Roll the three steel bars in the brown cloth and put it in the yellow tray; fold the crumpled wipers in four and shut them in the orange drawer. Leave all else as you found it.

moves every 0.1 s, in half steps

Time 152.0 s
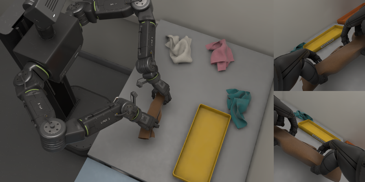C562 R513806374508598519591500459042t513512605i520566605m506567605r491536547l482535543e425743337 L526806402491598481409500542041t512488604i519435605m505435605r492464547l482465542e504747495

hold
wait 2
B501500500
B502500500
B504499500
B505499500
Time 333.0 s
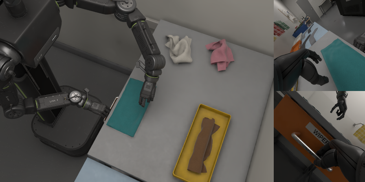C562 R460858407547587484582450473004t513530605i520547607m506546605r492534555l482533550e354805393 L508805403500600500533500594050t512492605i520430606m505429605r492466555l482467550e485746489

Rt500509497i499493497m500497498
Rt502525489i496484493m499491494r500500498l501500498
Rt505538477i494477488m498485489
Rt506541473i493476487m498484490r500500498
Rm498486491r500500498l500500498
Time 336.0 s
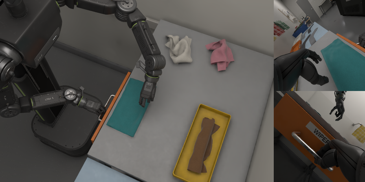C562 R453859410547587484582450472000t513534604i520544606m504540603r492536547l482535543e349804394 L508805403500600500533500594050t512492605i520430606m505429605r492466555l482467550e485746489

R457492518501500504500
R452492522502500506500
R450492522
R450494522502500506500m500490494
R448494523
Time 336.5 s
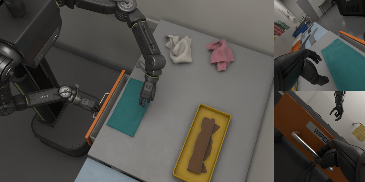C562 R445859414545588485583453471000t513534604i520543606m504540603r492536547l482535543e343803396 L508805403500600500533500594050t512492605i520430606m505429605r492466555l482467550e485746489

R448494523500500506500
R448494523
R448494523502500506500
R448494523502500506500
R448494523502500506500e470488498
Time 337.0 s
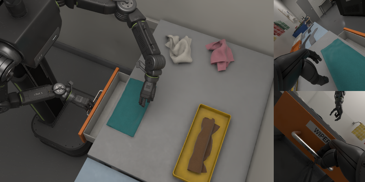C562 R436859418542590486585456470000t513534604i520543606m504540603r492536547l482535543e337800397 L508805403500600500533500594050t512492605i520430606m505429605r492466555l482467550e485746489

R448494523
R450494522502500506500
R450496522502500506500
R450496522502500506500
R450496522502500506500
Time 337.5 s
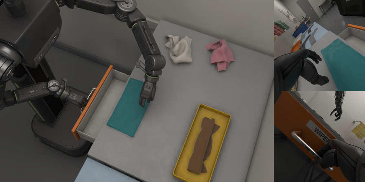C562 R427859422539591487586459469000t513534603i520543605m504539603r492536547l482535543e332798397 L508805403500600500533500594050t512492605i520430606m505429605r492466555l482467550e485746489

R456496521t504537475i492475486m500491495
R463496516
hold
R485496506499498502500
hold
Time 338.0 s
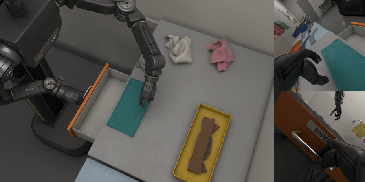C562 R422859424538592487586460469000t513534604i520544606m504539604r492536547l482535543e328796398 L508805403500600500533500594050t512492605i520430606m505429605r492466555l482467550e485746489

hold
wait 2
R492496502
R489496505501500502500i492474485
R483496507
R480496510501500504500
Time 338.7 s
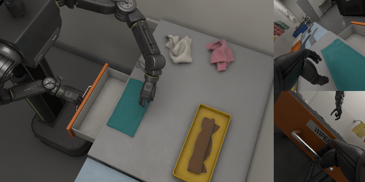C562 R421859425537592487587461469000t513534603i520544606m504539604r492536547l482535543e328796398 L508805403500600500533500594050t512492605i520430606m505429605r492466555l482467550e485746489

R478496510
R478496510499498504500
R478496510499498504500
R476496511502498506500
R476496511
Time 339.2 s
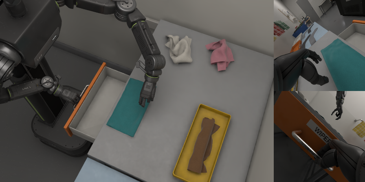C562 R417859426534593488588464469000t513534603i520544606m504539604r492536547l482535543e326795399 L508805403500600500533500594050t512492605i520430606m505429605r492466555l482467550e485746489

R476496511501500504500t503537475i492474484m500492495
R478496510499500504500
R478496510499500504500
R476496511501498504500m499494496
R476494511501498504500
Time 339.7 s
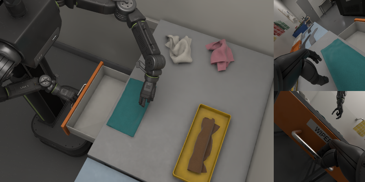C562 R414859428532594489588466468000t513534603i520543605m505539604r492536547l482535543e324794399 L508805403500600500533500594050t512492605i520430606m505429605r492466555l482467550e485746489

R480494510501498504500
R483494507m501492494
hold
hold
hold
Rm500493496
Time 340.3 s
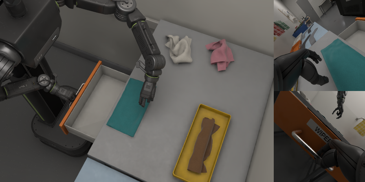C562 R412859429531594489589467468000t512534603i520543605m504539603r492536547l482535543e323793399 L508805403500600500533500594050t512492605i520430606m505429605r492466555l482467550e485746489

R494494502
Ri492474484m500494497
Rt504537476i493476486m497488490
R493494504
R489494505499498502500i493475485m498489491
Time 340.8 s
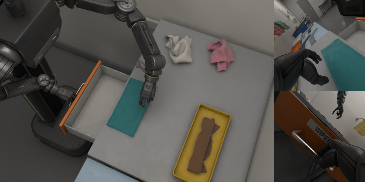C562 R412859429531594489589467468000t513534604i520543605m505538603r492536547l482535543e323793399 L508805403500600500533500594050t512492605i520430606m505429605r492466555l482467550e485746489

R483494507
R479494508501498504500
R478494510501500504500
R476494511501500504500
R476494511
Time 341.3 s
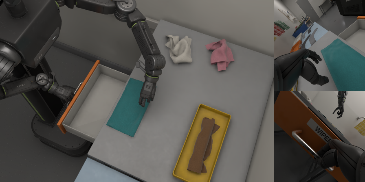C562 R409859430529595490589469468000t513534603i519543605m504538603r492536547l482535543e321792400 L508805403500600500533500594050t512492605i520430606m505429605r492466555l482467550e485746489

R476494511499498504500
R476494511
R474494511501500504500
R474494511501500504500
R476494511
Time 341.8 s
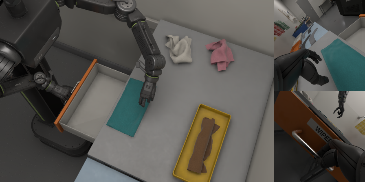C562 R405859432527596491590471468000t513534603i519543605m504538603r492536547l482535543e319790400 L508805403500600500533500594050t512492605i520430606m505429605r492466555l482467550e485746489

R479494508
R483494507
R487494506501498502500
hold
hold
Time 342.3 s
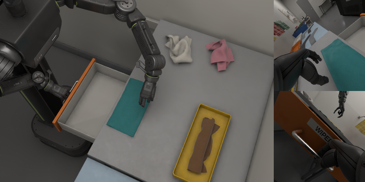C562 R403859433527596491590472468000t513534603i519543605m504538603r492536547l482535543e318789400 L508805403500600500533500594050t512492605i520430606m505429605r492466555l482467550e485746489

R494494502t503537476i493475485m499489492
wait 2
Rt500521491i496486494m499494496
Rt500501500i499500500m499500500
Rt500499500i499501500m500501500
Rt499500499i499501499m499501499
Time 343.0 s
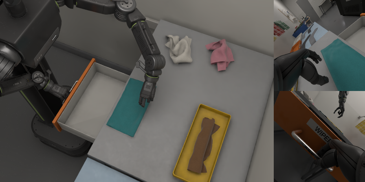C562 R402859433526596491591472468000t513531604i520545606m505541604r492536547l482535543e318789400 L508805403500600500533500594050t512492605i520430606m505429605r492466555l482467550e485746489

Rt499499499i499501499m500501499
Rt500499499i499502499m500502499
Rt500492500i500510500m500511500r500500502l500500502
Rt500485500i501516499m500519500r500499503l500499503
Rt500488500i500512500m499520500r500499506l500498505
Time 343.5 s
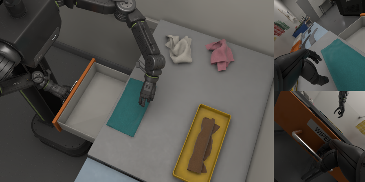C562 R402859433526596491591472468015t513525604i520554605m505551604r492535549l482535544e318789400 L508805403500600500533500594050t512492605i520430606m505429605r492466555l482467550e485746489

Rt500494500i500506500m500510501r500499505
Rm500503502l500500503
Rt500501501l500500501
Ri500499500m500499501r500500502l500500501
Rl501499502
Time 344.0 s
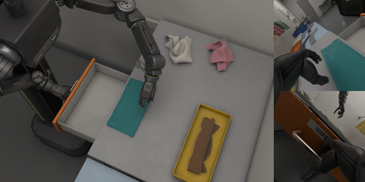C562 R402859433526596491591472468028t513519605i520559605m505560605r492534554l482533549e318789400 L508805403500600500533500594050t512492605i520430606m505429605r492466555l482467550e485746489

hold
hold
R498496501
R496490501
R496482501e498496492
R494474502e498496486
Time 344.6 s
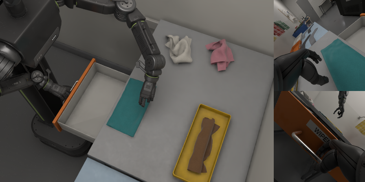C562 R402857433526596491591472468027t513519605i520559605m505560605r492534555l482532550e317789400 L508805403500600500533500594050t512492605i520430606m505429605r492466555l482467550e485746489

R494468502e499498480
R492464500e497496476
R493460498498494501500e493492473
R492456494499488502500e488486466
R494448487499478504500
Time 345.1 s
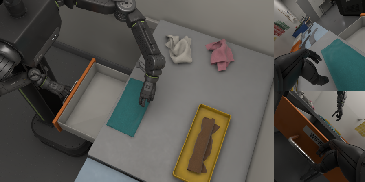C562 R401850433526596492592473472027t513519605i520559605m505560605r492534555l482532550e316787395 L508805403500600500533500594050t512492605i520430606m505429605r492466555l482467550e485746489

R495442481502470506500
R496436476502464506500e484470428
R495434474502460506500e488468420
R497432474502458506500
R497432476501460504500
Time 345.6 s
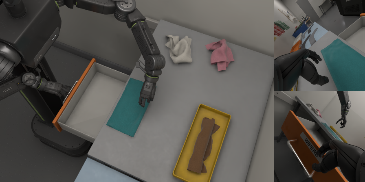C562 R400837428522597499597478495027t513519605i520559605m505560605r492534555l482532550e314782381 L508805403500600500533500594050t512492605i520430606m505429605r492466555l482467550e485746489

R497442480501466504500
R498454486501474502500
R498472492501482502500
hold
hold
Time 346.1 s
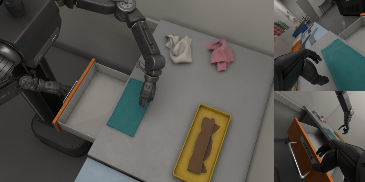C562 R400830426521598502597479509027t513519605i520559605m505560605r492534555l482532550e316778370 L508805403500600500533500594050t512492605i520430606m505429605r492466555l482467550e485746489

R498498501
hold
hold
R512496497499494502500t500495500i500506500m500505500
R526492491497486503500t500489500i500511500m500511500
R549486482497474505500i500511500
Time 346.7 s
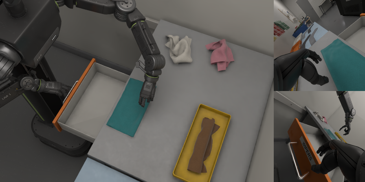C562 R401830425520598502597480512036t513516605i520564605m505564606r492534555l482532550e317779368 L508805403500600500533500594050t512492605i520430606m505429605r492466555l482467550e485746489

R566482476496464507500
R577478472496458509500
R581476471497454511500
R582474473497454511500
R582474473497454511500
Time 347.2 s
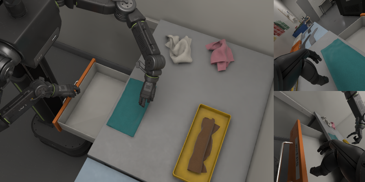C562 R417826420512599504590487541049t513508605i520571605m505571606r492534555l482532550e337784355 L508805403500600500533500594050t512492605i520430606m505429605r492466555l482467550e485746489

R584474475495454512500
R587474476494454510500
R594472478496458507500
R600472480497462505500
R607470483497466505500
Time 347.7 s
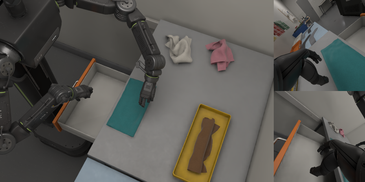C562 R432822415505600503577494564049t513508605i520571605m505571606r492534555l482532550e361783345 L508805403500600500533500594050t512492605i520430606m505429605r492466555l482467550e485746489

R610470486497466505500
R611470488497468503500
R611470490497468503500
R609470490499468502500
R609470490499468502500
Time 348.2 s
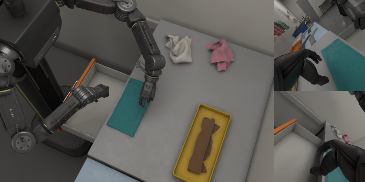C562 R456816412501600502559498581049t513508605i520571605m505571606r492534555l482532550e384780345 L508805403500600500533500594050t512492605i520430606m505429605r492466555l482467550e485746489

R609470490496468501500
R607472491496470501500
R593474493496474501500
R573480494498478501500
R545486496
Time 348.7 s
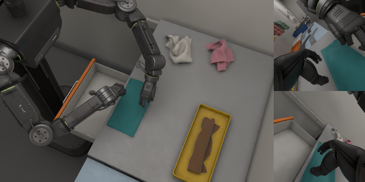C562 R475812410499600500543500590049t513508605i520571605m505571606r492534555l482532550e403775350 L508805403500600500533500594050t512492605i520430606m505429605r492466555l482467550e485746489

R520492499
hold
hold
hold
R501506502 L498508499500502500500
R502512501 L496520495500504500500
